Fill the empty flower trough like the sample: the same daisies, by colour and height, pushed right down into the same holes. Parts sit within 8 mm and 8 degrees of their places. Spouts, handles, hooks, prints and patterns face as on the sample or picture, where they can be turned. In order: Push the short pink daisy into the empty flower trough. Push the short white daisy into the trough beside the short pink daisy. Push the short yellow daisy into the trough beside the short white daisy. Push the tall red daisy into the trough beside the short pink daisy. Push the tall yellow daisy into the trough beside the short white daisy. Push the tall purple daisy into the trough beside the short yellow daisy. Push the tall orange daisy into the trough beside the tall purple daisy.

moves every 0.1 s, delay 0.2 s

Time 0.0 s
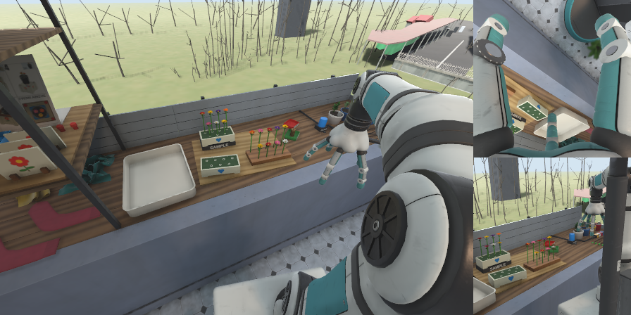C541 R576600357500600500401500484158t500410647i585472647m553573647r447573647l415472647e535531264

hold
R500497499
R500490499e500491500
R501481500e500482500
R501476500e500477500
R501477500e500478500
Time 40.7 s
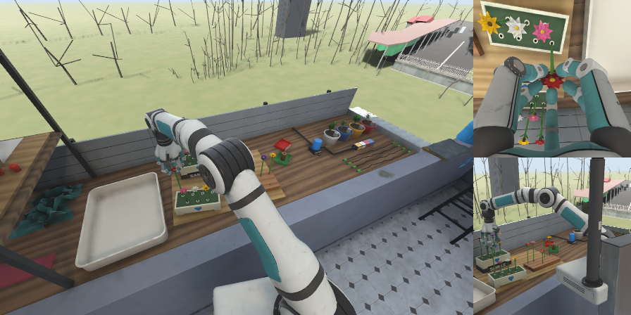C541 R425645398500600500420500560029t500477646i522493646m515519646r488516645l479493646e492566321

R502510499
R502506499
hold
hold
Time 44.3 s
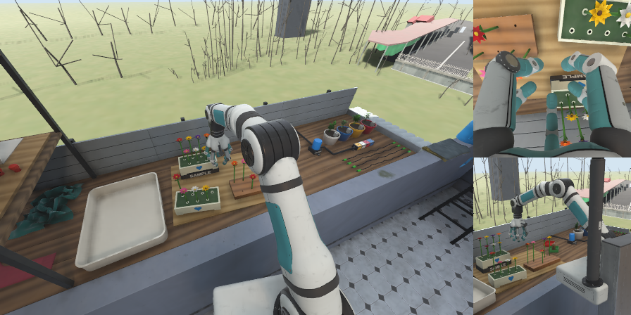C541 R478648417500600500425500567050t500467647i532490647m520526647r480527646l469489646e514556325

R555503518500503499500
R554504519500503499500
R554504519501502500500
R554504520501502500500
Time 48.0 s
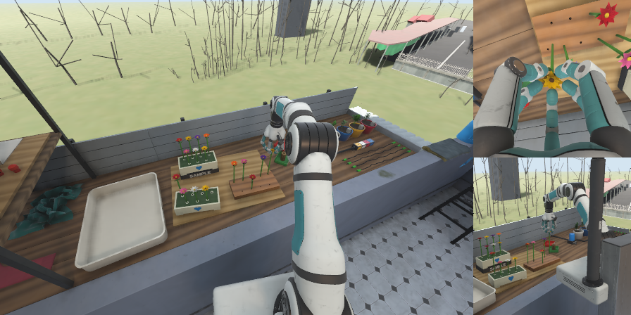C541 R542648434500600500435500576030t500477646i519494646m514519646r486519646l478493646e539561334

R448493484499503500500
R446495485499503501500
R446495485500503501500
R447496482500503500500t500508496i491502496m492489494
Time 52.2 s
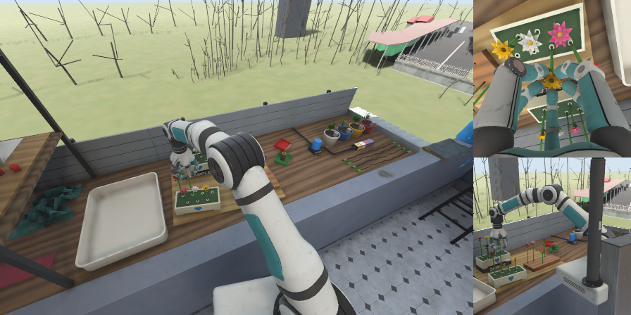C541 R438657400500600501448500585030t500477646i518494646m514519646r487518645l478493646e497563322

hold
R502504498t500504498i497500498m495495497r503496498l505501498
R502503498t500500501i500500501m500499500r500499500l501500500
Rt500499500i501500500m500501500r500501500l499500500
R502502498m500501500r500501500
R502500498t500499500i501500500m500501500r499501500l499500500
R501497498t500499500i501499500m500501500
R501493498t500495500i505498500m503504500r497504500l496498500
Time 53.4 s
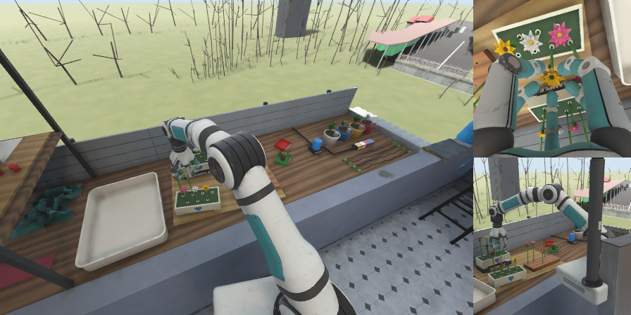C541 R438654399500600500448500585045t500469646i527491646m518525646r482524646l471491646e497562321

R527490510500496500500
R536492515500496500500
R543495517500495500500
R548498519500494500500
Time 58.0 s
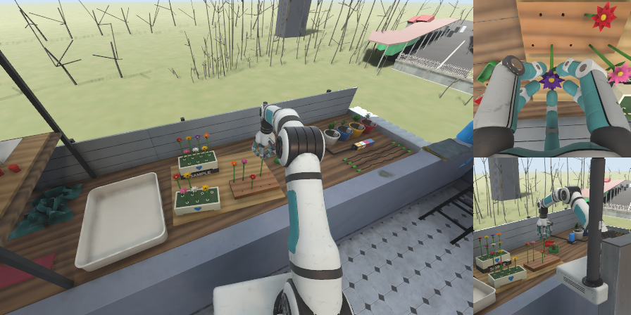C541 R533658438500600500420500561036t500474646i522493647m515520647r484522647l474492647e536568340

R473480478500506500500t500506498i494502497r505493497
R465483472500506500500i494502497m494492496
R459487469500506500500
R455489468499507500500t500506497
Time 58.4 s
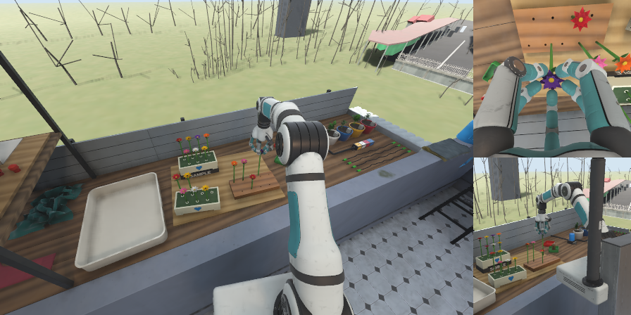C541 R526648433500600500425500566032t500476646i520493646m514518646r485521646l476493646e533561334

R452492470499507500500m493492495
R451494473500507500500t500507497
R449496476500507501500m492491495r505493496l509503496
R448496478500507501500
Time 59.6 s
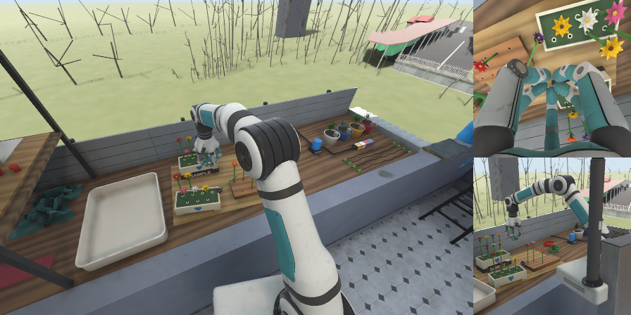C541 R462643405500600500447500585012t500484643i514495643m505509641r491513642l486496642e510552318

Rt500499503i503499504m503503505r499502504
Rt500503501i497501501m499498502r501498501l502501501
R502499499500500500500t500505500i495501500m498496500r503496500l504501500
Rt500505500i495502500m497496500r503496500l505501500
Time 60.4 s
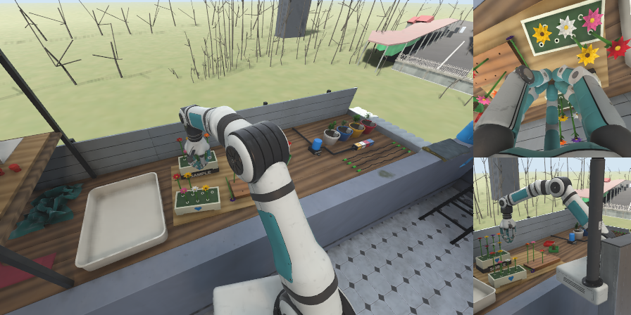C541 R455643403500600500448500586010t500487647i512496647m507509647r491512647l487496647e507554319

R504502499t500496499i503499499m503504498r499501499l497499499
R508507498t500492499i507498498m507508498r497505499l494497499
R513514497500499500500t500490499i510497498m508510497r495507499l491497499
R518520496500498500500t500489500i512496499m508511499r494509500l489496500
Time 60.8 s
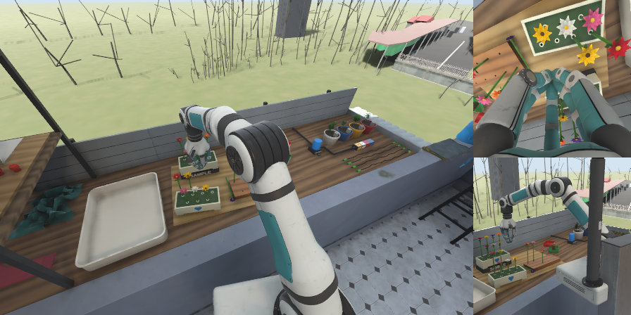C541 R455644403500600500448500586007t500488647i511496649m505508650r492511647l488497647e507554319

R523527495500496500500t500490500i511496500m507509499r494509500l489497500
R526533494500494500500t500493500
R529537494500492500500
R531539494500491500500
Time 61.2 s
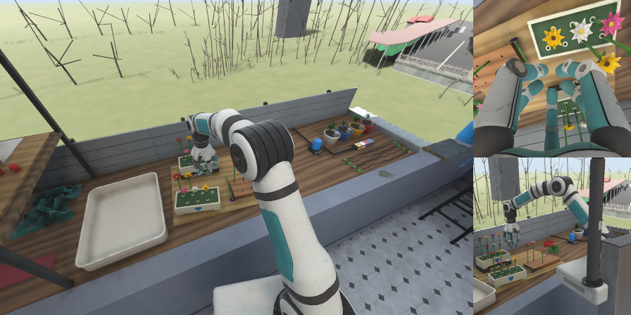C541 R462652402500600500446500584031t500476647i522493646m514519647r486519646l478493646e509553319

R532540494500490500500i501500500
R531540494500490500500
R530539494500490500500
R528537494501491500500
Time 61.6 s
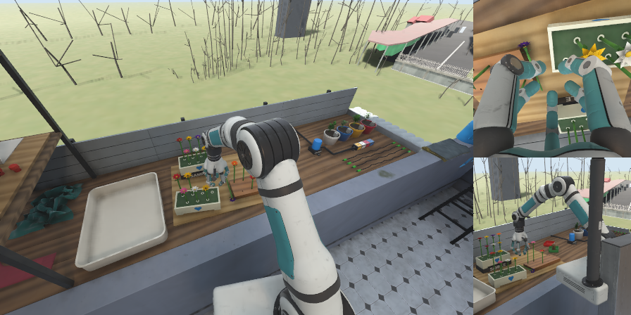C541 R474669399500600500435500576039t500472647i526491647m517522646r484522647l473492646e512553321

R526534494501492500500
R523529494500493500500
R519523496500495500500
R514517497
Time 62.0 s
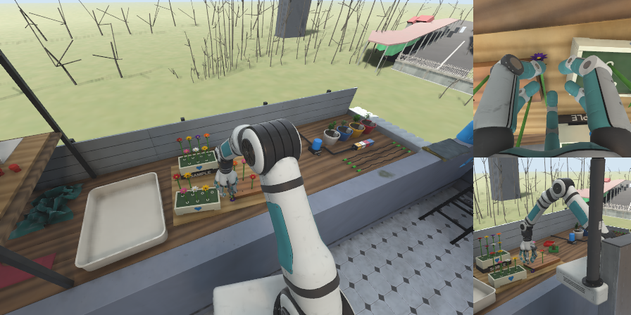C541 R486686397500600500425500567039t500472647i527491647m517522646r484523647l473492646e515556325

R509510498
R506505498
R504503498
R502501499
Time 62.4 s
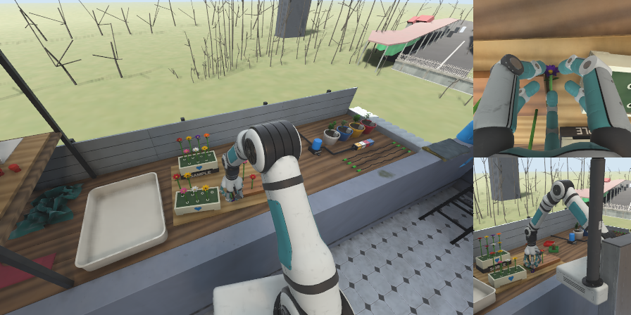C541 R491694396500600500423500563039t500472647i527491647m517522646r484523647l473492646e516559328

hold
hold
R501505498
R501511497
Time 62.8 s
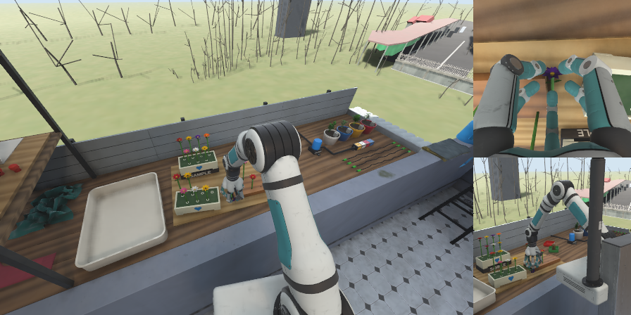C541 R492695396500600500423500563039t500472647i527491647m517522646r484523647l473492646e516559329

R501514498
R501511498
R502507497
R502502495
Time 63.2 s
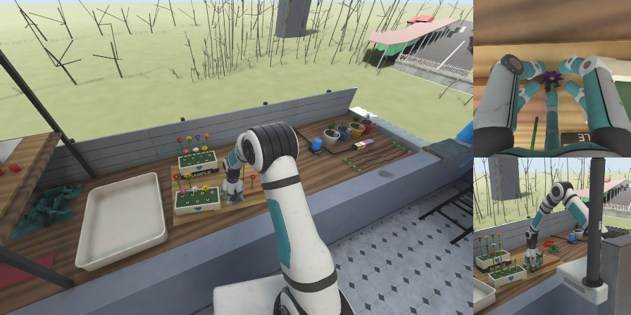C541 R492699396500600500423500563039t500472647i527491647m517522646r484523647l473492646e515561331

R503499491
R503499487
R504499484
R504499483
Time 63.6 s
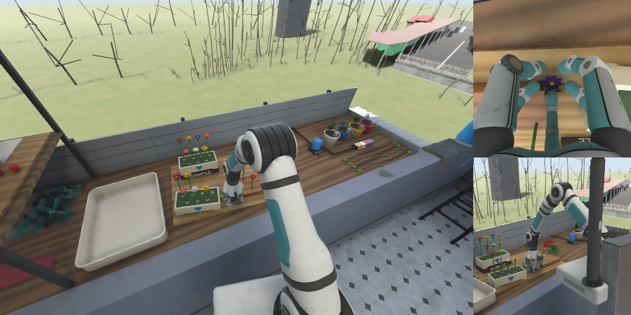C541 R493701393500600500423500563040t500472647i527491647m517522646r484523647l473492646e515561330

R504499484
R503499486
R503499489
R503499492
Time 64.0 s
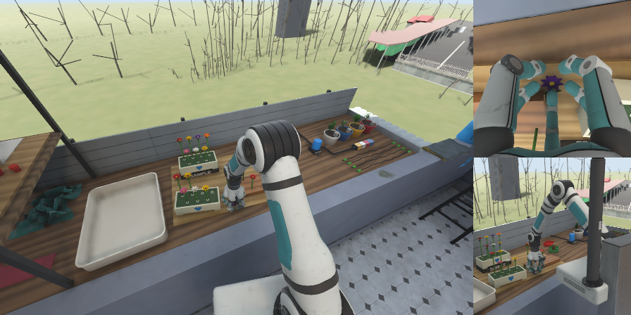C541 R494701387500600500423500563040t500472647i527491647m517522646r484523647l473492646e516558328

R502499496
hold
hold
R501493500500498500500t500496500i503499500m502503500r498503500l497499500
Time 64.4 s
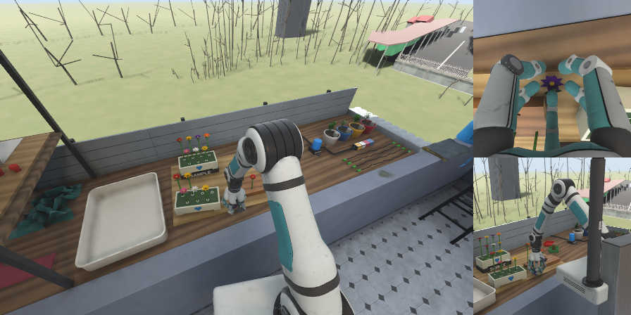C541 R494701384500600500423500563040t500472647i527491647m517522646r484523647l473492646e516557327

R501487500501495500500t500495500i505498500m503504500r497504500l495498500
R501487501502490500500
R500491502503485500500i503499500
R500494504504482500500
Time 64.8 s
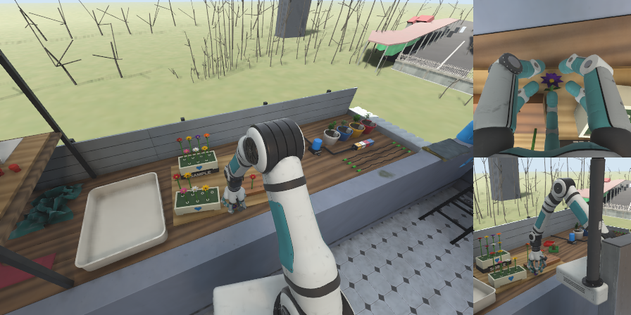C541 R494699384500600501421500561045t500469647i529491647m518524646r482524646l471491646e516555325

R499496506504481500500
R500498505504481500500
R500499505504481500500
R500499504504483500500
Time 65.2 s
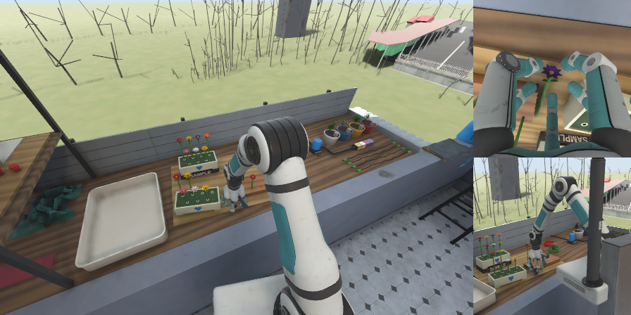C541 R494696386500600506408497539049t500467647i531490647m519526646r481527647l468490646e517554323

R500499502503484500500
R501499501502488500500
R501499500502492500500
hold
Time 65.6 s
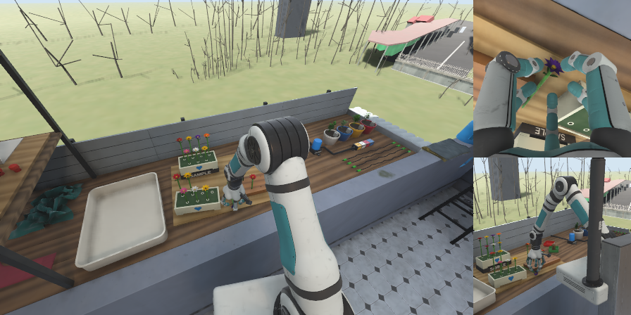C541 R493696388498599511401496514049t500467647i532490647m519526646r481527647l468490646e517553323

hold
R501499499500500500500
hold
R501500500
R501504500
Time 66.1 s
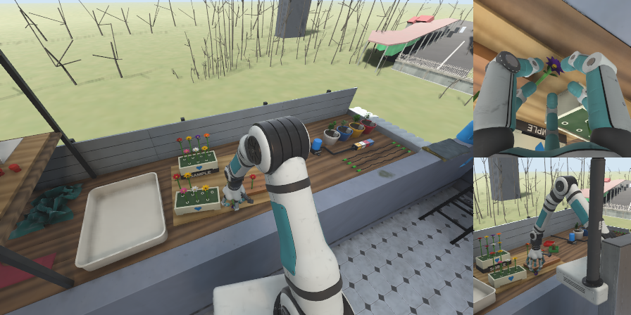C541 R493696389497599512400496507049t500467647i532490647m519526646r481527647l468490646e517553323

R502509500
R502514499
R501516499
R501516499
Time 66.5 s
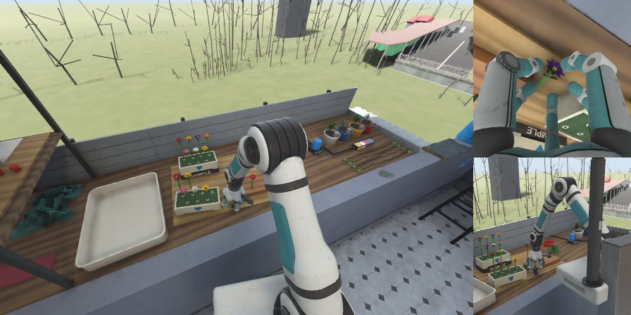C541 R493699389497599512400496507049t500467647i532490647m519526646r481527647l468490646e517554324

R501514499
R501510499
R501505499
hold
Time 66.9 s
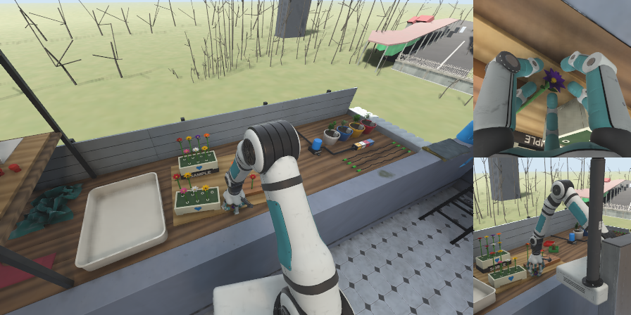C541 R493706389497599512400496507049t500467647i532490647m519526646r481527647l468490646e515558328

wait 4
R502499500
hold
hold
hold
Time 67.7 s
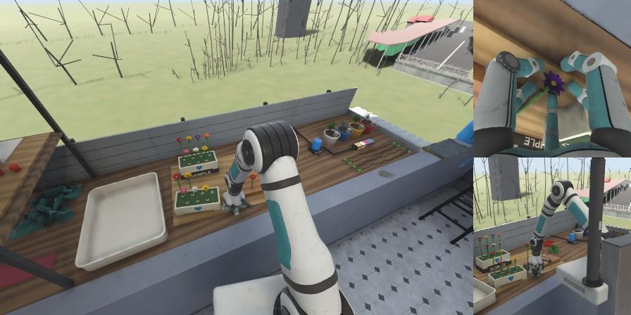C541 R493707389497599512400496507049t500467647i532490647m519526646r481527647l469490646e515559329

Rt500504500i497501500m498498500r502497500l502501500
Rt500505500i495502500m497496500r503496500l504501500
Rt500505500r503496500
Rt500503500i496502500m497496500r502497500l504501500
Rt500502499i497501499m498498499r502497499l503501499
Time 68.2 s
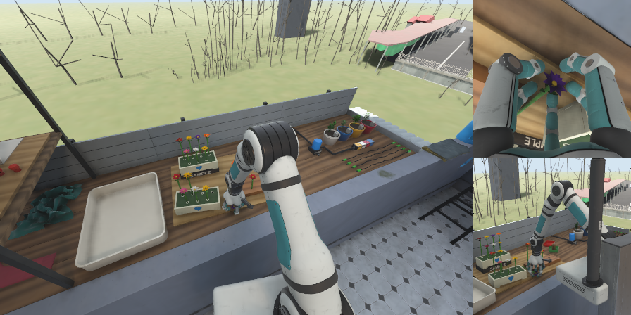C541 R493707389497599512400496507043t500471647i529491647m518524647r483524647l471491646e515559329

Rt500502499i497501499m498498499r502497499
Rt500501500i499500500m500499500r500499500l501501500
Rt500501500i498501500m499498500r501498500l502501500
hold
Rt500502499i498501499m498498499r501498499
Ri498500499m498498499r501499499
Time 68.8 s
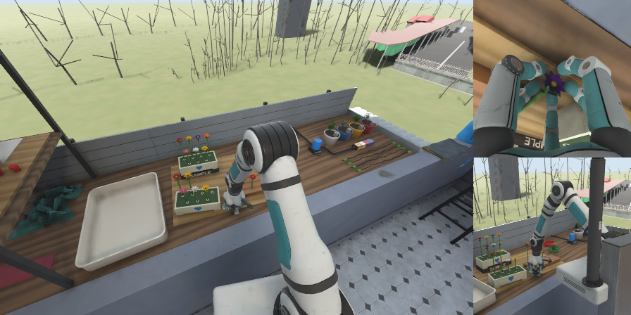C541 R493707389497599512400496507035t500474646i524492646m515521646r485520646l475492646e515559329

hold
R501498500
R501496500
R501493500499500500500m500497499
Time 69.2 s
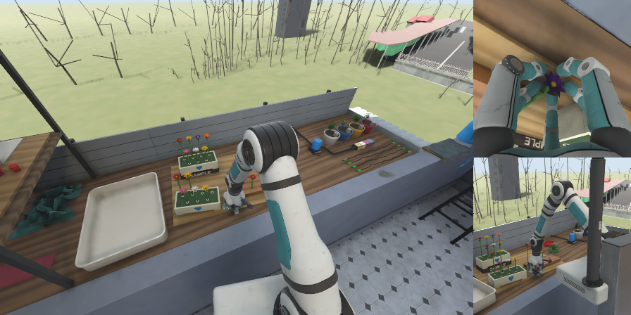C541 R493707389497599512400496507034t500474646i523493645m515521646r486519645l476492646e515559329

R501490499497500499500
R501487500495500499500
R500485501493500499500m499498499
R500486502493500498500
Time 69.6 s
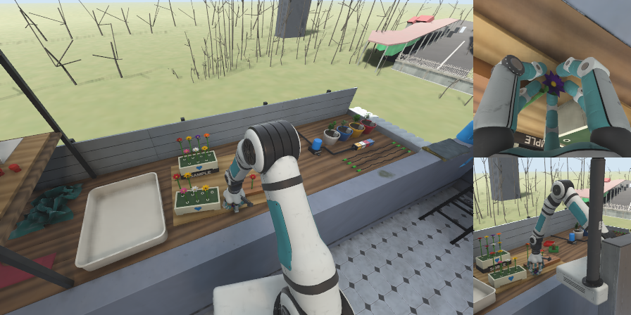C541 R493704389498600509400497507034t500474646i522492645m515520646r486519645l476492646e515558328

R500489502495500498500
R501493501
R501496499499500500500
R501498499
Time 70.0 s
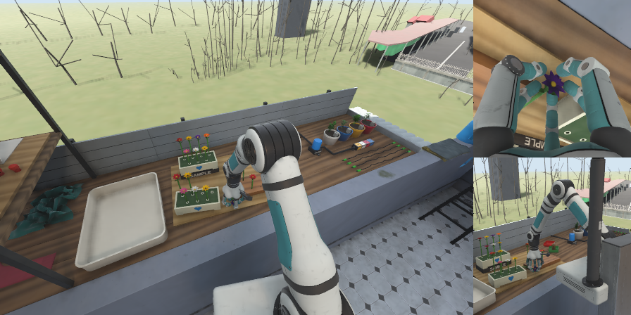C541 R493699390500600501400500507033t500474646i522492645m515520646r486519645l476492646e516558328

hold
hold
Ri501500500m501501501
Rm501502501
hold
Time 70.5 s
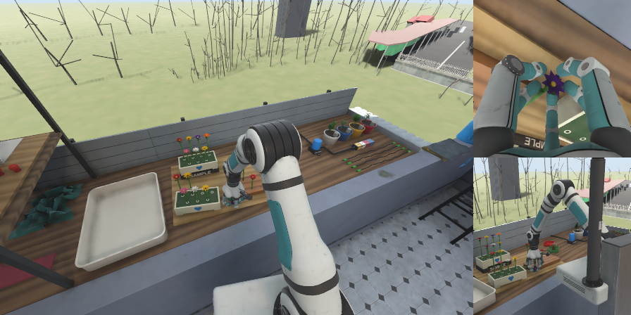C541 R493698390500600500400500507033t500474646i522492645m515520646r486519645l476492646e516558328

Ri501500500
Rt500501500i501500500
Rm500499500
Ri501499500
Ri501499500m499498499
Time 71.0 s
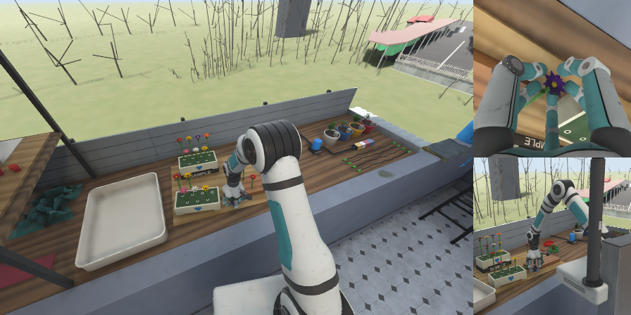C541 R493698390500600500400500507034t500475646i524492645m516522647r486519645l476492646e516558328

Ri502499500
hold
Ri502500501
Ri502500501m500499500
